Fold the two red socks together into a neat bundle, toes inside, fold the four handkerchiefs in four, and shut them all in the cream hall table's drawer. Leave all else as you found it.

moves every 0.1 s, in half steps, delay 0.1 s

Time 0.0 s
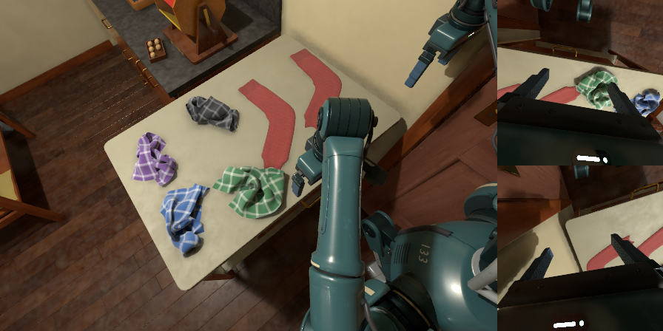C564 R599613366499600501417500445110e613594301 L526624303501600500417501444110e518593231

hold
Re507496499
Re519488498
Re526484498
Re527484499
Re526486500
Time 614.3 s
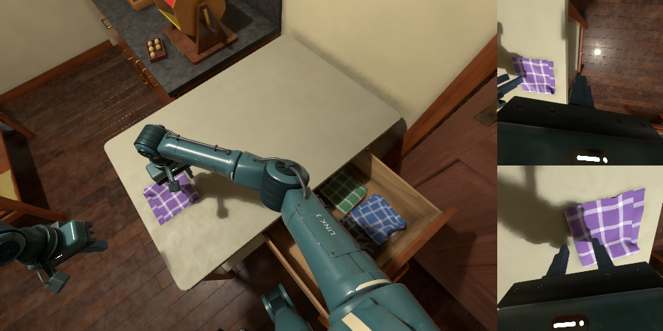C564 R433659319497600498420496441044e504605291 L398638268515598508413517454000e366590192

R501510504
hold
hold
hold
R500504500
R500508500
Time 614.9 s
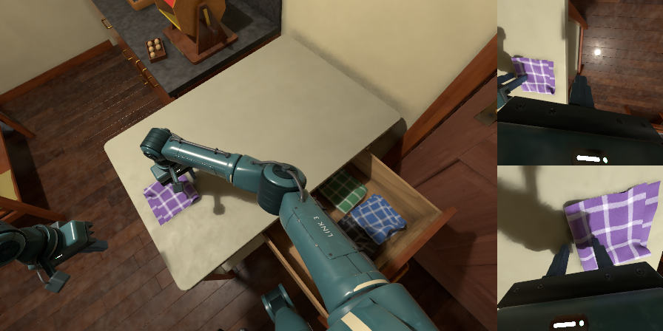C564 R433663320497600498420496441044e503606291 L398639268515598508413517453000e366590192

R500508500
R500508500
R500508500
R500508500
R500508500
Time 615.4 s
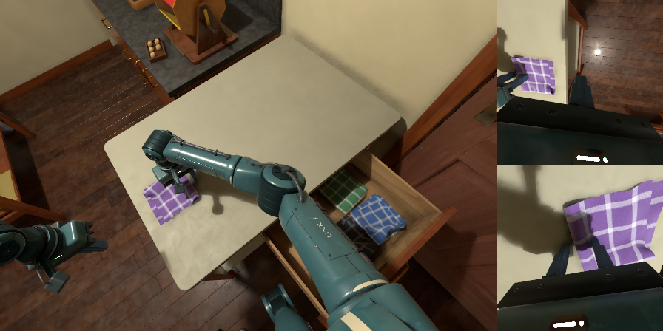C564 R433666320497600498420496441044e503607290 L398639268515598508413517453000e366590192

R500510500
R500500500
hold
hold
hold
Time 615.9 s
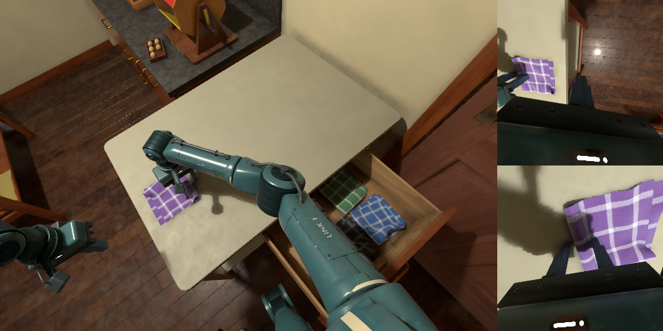C564 R433666320497600498420496441044e503607290 L398639268515598508413517453000e366590192

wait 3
R500502500
R500506500
R499508498
R499508498500500500495
hold
R498508497499500498493
R498510497
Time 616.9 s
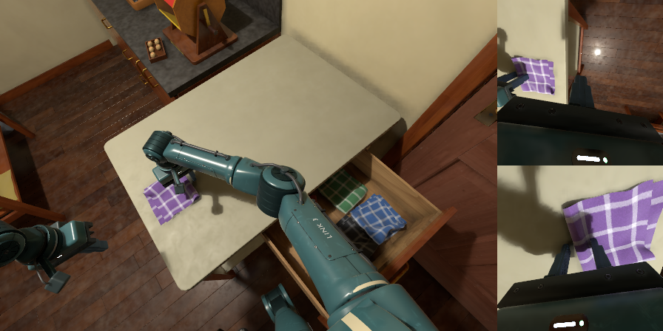C564 R433666320497600498420496441035e503607290 L399638268515598508413517454000e366590192

R499508498500500500495
R498508497
R499510498500500497494
R498510497
R500508497500500497495
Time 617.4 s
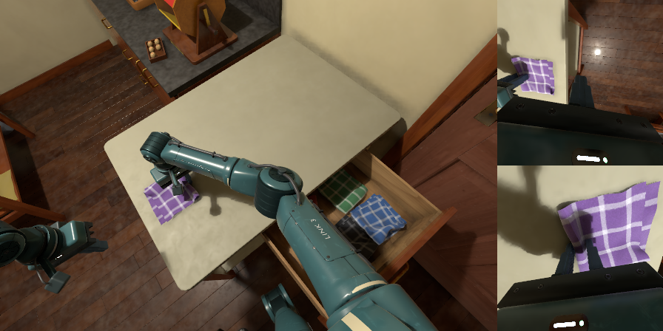C564 R432666319497600498420496440023e502607289 L399638268515598508413517454000e366590192

R498508497500500500500
R499510498500500500495
R498510497
R500508497500500497494
R498508497
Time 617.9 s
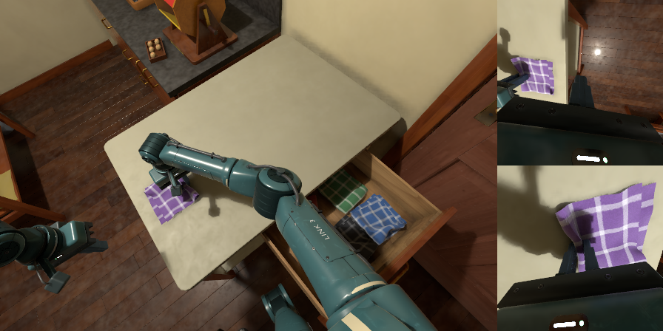C564 R431666319496600498420496440013e501607289 L399638268515598508413517454000e366590192

R496510495
R496508495
R496508495500500500494
hold
R496510495499500498494
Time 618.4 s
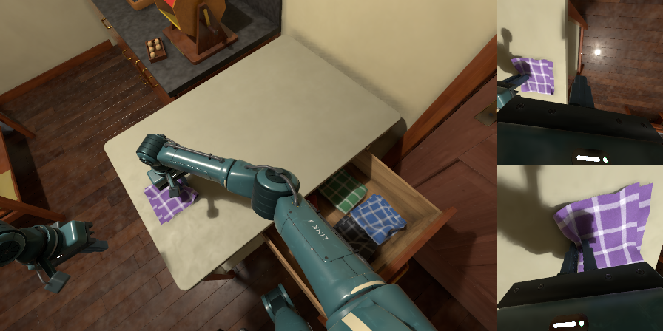C564 R430666318497600498420496440011e500607289 L399638268515598508413517454000e366590192

R498510497499500498495
hold
R500510497
hold
R502510499
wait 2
R500492497494500505500
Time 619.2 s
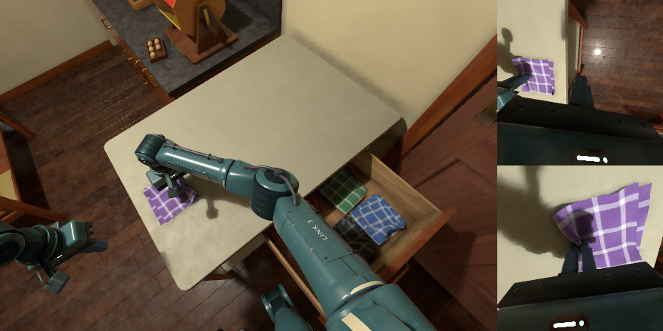C564 R430666318497600498420496440009e500607289 L399638268515598508413517454000e366590192

R500474497490500510500
R499462498490500513500
R499456498491500512500
R499456498491500512500
R498458497491500512500
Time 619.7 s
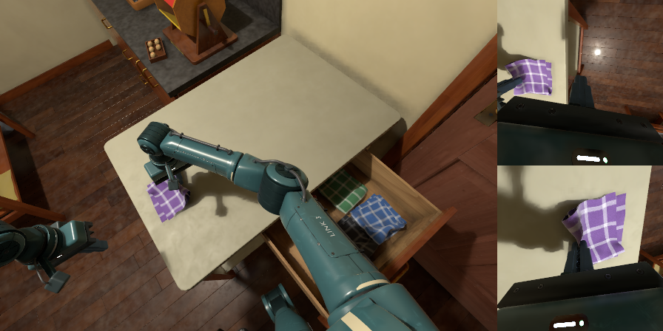C564 R429657317487599490421484441003e504606291 L398638268515598508413517454000e366590192

R499456498491500512500
R500456497493500511500
R504458499495500506500
R504458499496498505500
R504458499
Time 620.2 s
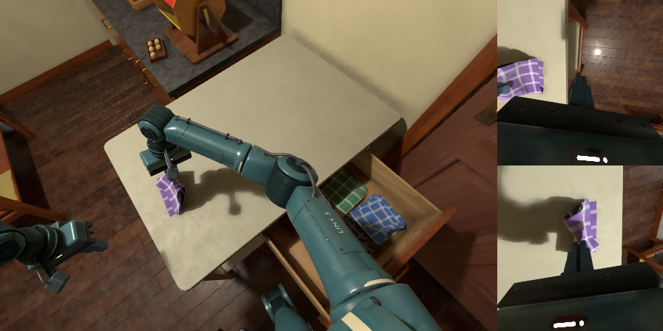C564 R430645317479596484423474442003e508605293 L398638268515598508413517454000e366590192

R506458498497500502500
R506458498495502504500
R504460499496500505500
R503476500
hold
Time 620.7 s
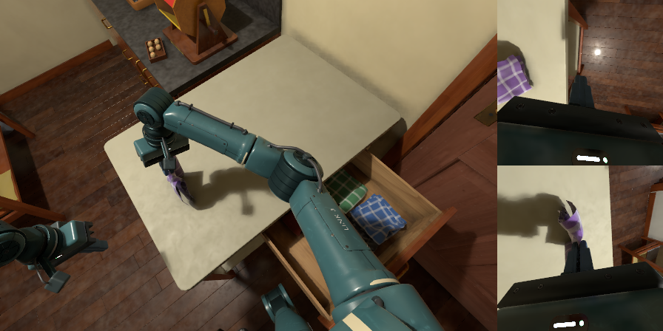C564 R431634316475595482424469443003e510602295 L398638268515598508413517454000e366590192

hold
hold
hold
hold
hold
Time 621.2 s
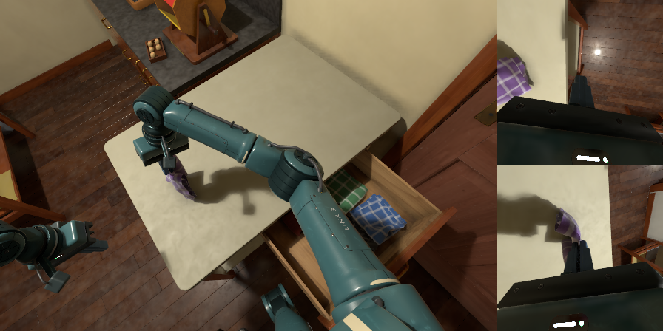C564 R431634316475595481424469443003e510602295 L398638268515598508413517454000e366590192

hold
hold
hold
hold
hold
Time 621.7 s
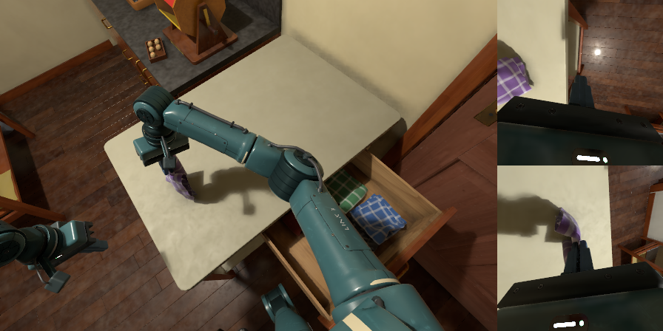C564 R431634316475595481424469443003e510602295 L398638268515598508413517454000e366590192

hold
hold
hold
hold
hold
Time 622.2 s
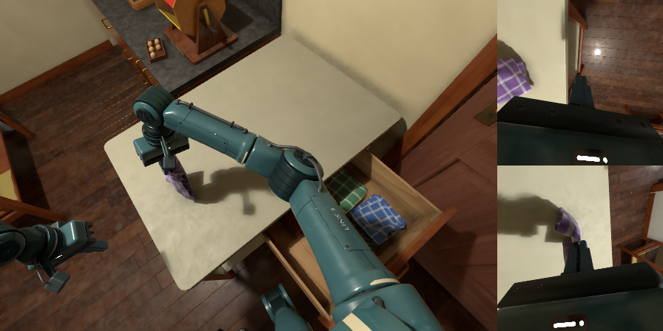C564 R431634316475595481424469443003e510602295 L398638268515598508413517454000e366590192

hold
hold
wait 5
R525494496497500500500
R549488495494500499500e549502510
R561486493493500501500e559504510
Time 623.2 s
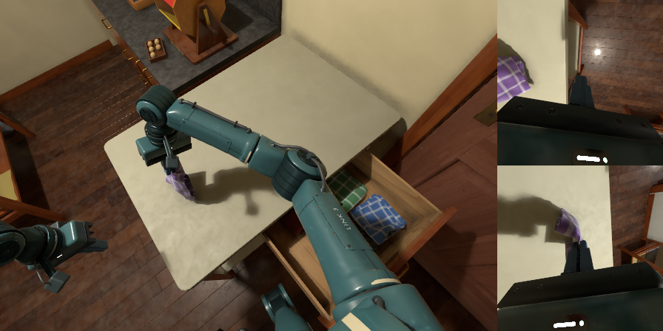C564 R434634316475595480424468443003e512602295 L398639268516598508413517453000e366590192

R559488492494500502500
R557492489494500502500
R557496489494500499500
R559500487494500499500
R557500486493500501500
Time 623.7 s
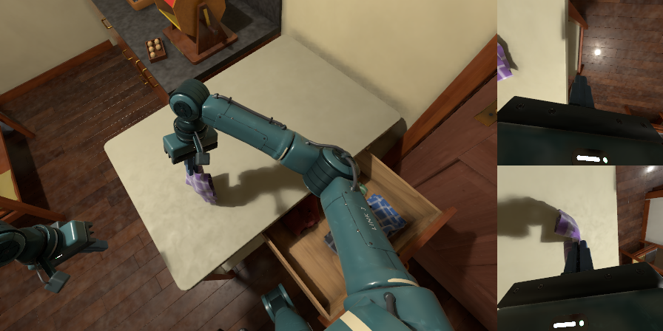C564 R450631313475594476424465445003e527604297 L398638268516598508413517454000e366590192

R559498485
R557498486496500501500
R559500485494500499500
R559502487494500499500
R559500487496500501500
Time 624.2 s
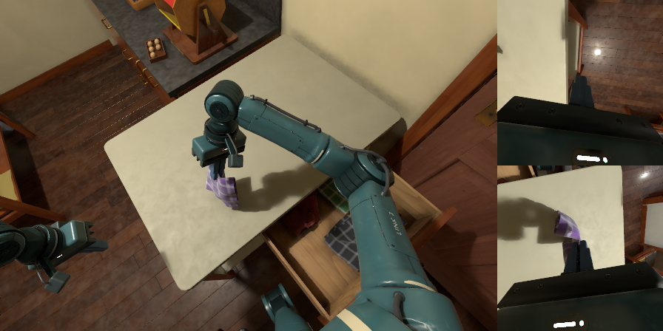C564 R466631309474592471424462447003e543606295 L398639268516598508413517454000e366590192

R557500486494500502500
R559500485493500501500
R559500485
R557500486494498499500
R556500484
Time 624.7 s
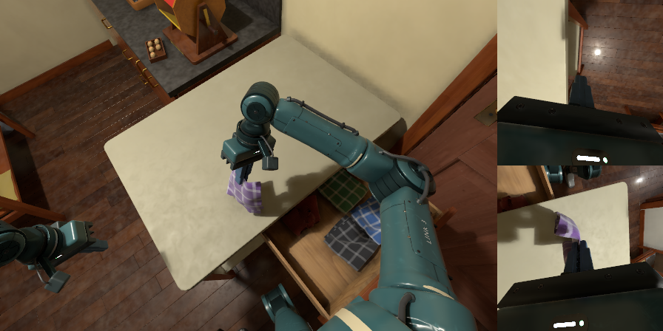C564 R482631305473591467425459449003e559606291 L398639268516598508413517454000e366590192

R554500478494500499500
R554502471493502501500
R552502469493500501500
R552502469494500502500
R551502468494500502500
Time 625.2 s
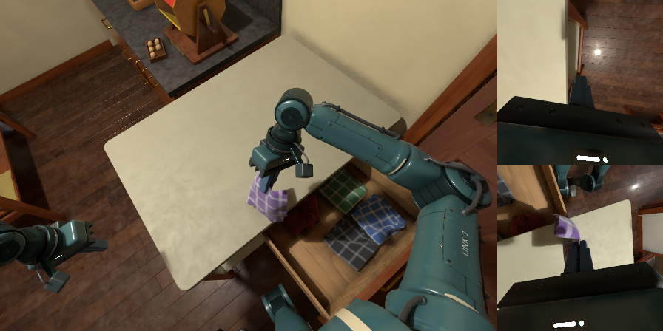C564 R497631299473589463425456451003e574600284 L398638268516598508413517454000e366590192

R551502468494500499500
R551502468494500499500
R552502469493500501500
R551502471493500501500
R549502469493502501500
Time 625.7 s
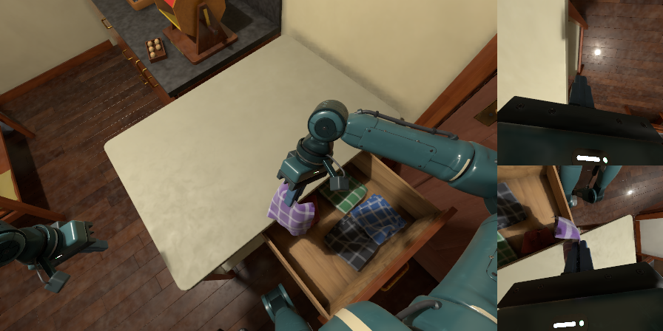C564 R511632290472586458425453454003e590584276 L398639268516598508413517454000e366590192

R545506467e513374475
R541512465497500502500
R532524463
R521534458500500500500
R515538458
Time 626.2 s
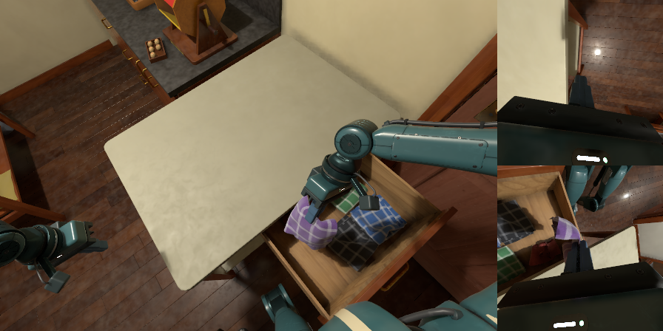C564 R522636281470585456425451456003e594556269 L398638268515598508413517453000e366590192

R515538458501500502500
R515538458
R515538458503500500500
R515538458
R514538459501500502500
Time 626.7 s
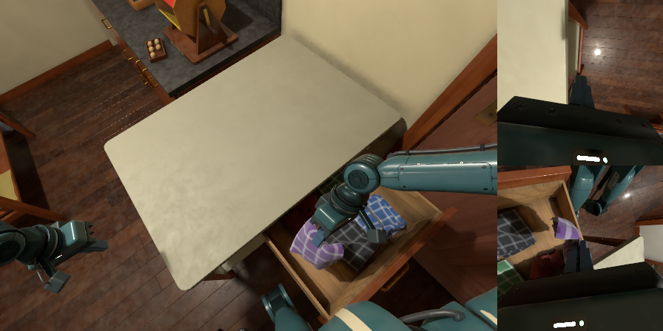C564 R526647269470585457425451455003e593551268 L398639268515598508413517454000e366590192

R507544464504500502500
R500548467506500501500
R495550474507500502500
R493552475507500502500
R492552476507500502500
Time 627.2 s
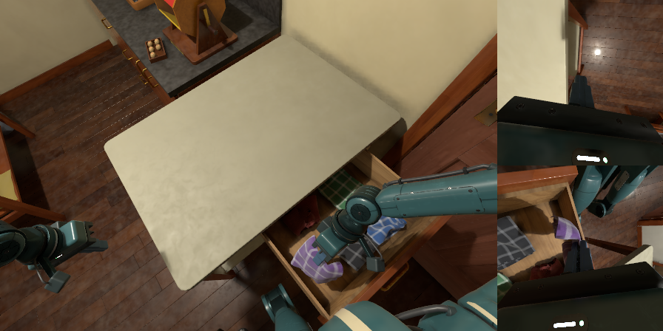C564 R526660261468586461426451453003e593556270 L398639268515598508413517454000e366590192

R492552476507500502500
R492552476507500502500
R493548478507500502500
R496530485506500501500
R499510496
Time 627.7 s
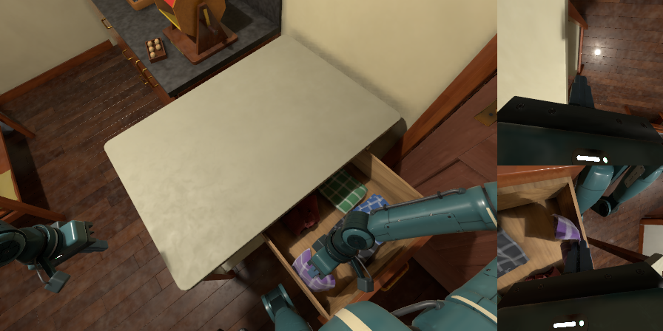C564 R524673254466588466428453450003e594569272 L398639268515598508413517454000e366590192

hold
hold
hold
hold
hold
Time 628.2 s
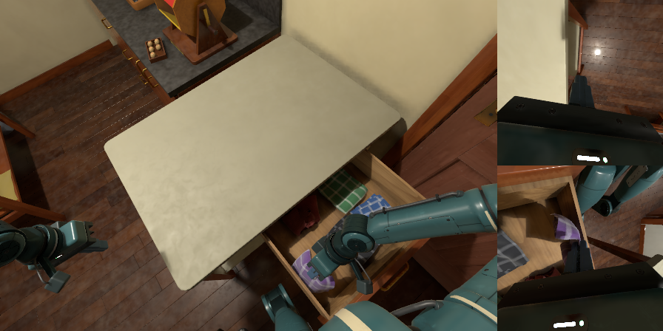C564 R524674254467588466428453449003e594570272 L398639268515598508413517453000e366590192

hold
R499514498502500503500
R499526498502500506500
R504530502502500506500
R509528508501500504500
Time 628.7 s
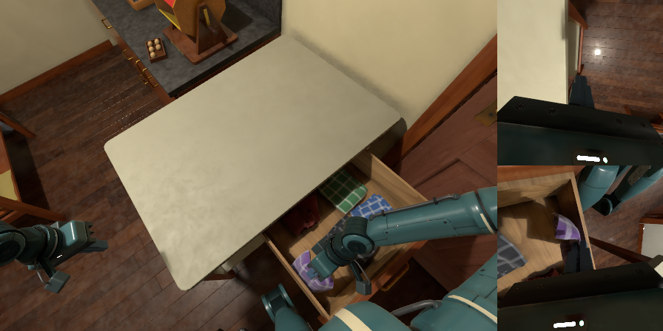C564 R524677254464587467429452449003e594573272 L398639268515598508413517453000e366590192

R513524510
R517522512500500503500
R519520515498500501500
R524518517498500501500
R524516517498500501500
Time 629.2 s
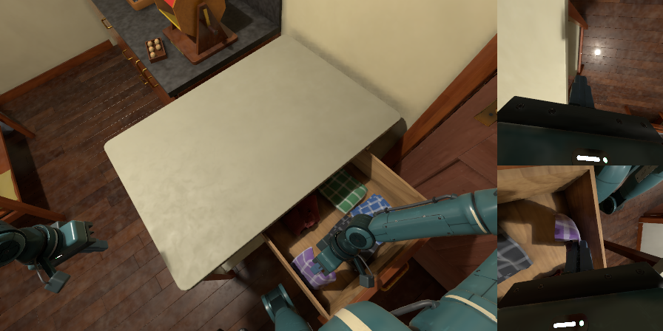C564 R529684257462586467430450449003e594576271 L398638268515598508413517454000e366590192

R524516517497500500500
R524516517497500500500
R524514517497500500500
R522516516496500501500
R522516516
